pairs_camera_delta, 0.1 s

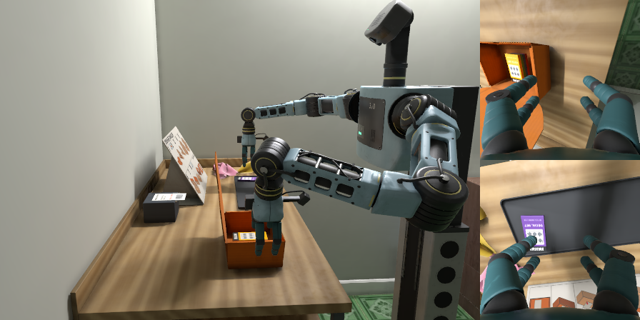R 42 10 1693, 1 98 21, -8 21 -97, 66, tips 19 -41 131, 19 42 131, -19 41 131, -19 -41 131. L 57 178 848, -2 82 57, 6 57 -82, 67, tips 19 41 131, 19 -42 131, -19 -42 131, -19 42 131. Base. Camera 490, -1 -98 -22

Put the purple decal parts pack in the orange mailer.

R: position x=+0 y=+23 z=+66 rotation rx=+0.7 ry=+0.4 rz=+0.3 grip=+1 index index_x=+0 index_y=+0 index_z=+0 middle middle_x=+0 middle_y=+0 middle_z=+0 ring ring_x=+0 ring_y=-1 ring_z=+0 | L: position x=+0 y=+0 z=+0 rotation rx=+0.1 ry=+0.0 rz=+0.0 grip=+1 thumb thumb_x=+0 thumb_y=+0 thumb_z=+0 index index_x=+0 index_y=+0 index_z=+0 middle middle_x=+0 middle_y=+0 middle_z=+0 ring ring_x=+0 ring_y=+1 ring_z=+0 | base forward=+0 left=+0 turn_left=+0.0
